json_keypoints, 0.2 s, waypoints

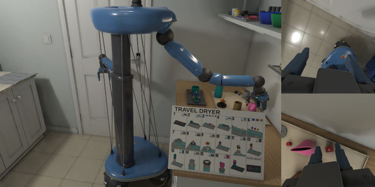R 492 -752 890, 41 -15 -90, -34 -94 0, 35. L 80 563 830, 0 0 -100, 80 -60 0, 94. Base. Camera -923 -1092 1547, 61 67 -42, 74 -67 0
{"right": {"points": [441.9, -734.3, 997.9, 500.9, -726.0, 890.1, 482.2, -778.2, 890.1]}, "left": {"points": [79.9, 563.4, 950.0, 125.3, 529.0, 830.0, 34.5, 597.9, 830.0]}, "base": [0.0, 0.0, 0.000]}

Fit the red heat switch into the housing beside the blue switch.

{"right": {"points": [443.9, -733.9, 962.2, 503.0, -727.0, 854.4, 482.9, -778.7, 854.4]}, "left": {"points": [80.0, 564.0, 950.0, 125.2, 528.7, 830.2, 34.7, 598.1, 829.9]}, "base": [0.3, 0.2, 0.000]}
